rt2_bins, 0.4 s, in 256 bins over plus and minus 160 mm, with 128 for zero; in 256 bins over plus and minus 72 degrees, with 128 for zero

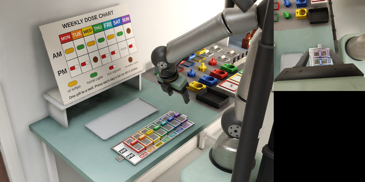R 290 16 972, 0 -46 -89, -100 0 0, 70. Base. Camera -355 856 1616, 62 -60 -51, -69 -72 -1

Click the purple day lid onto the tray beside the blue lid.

0 128 126 165 146 128 128 0 128 128 128
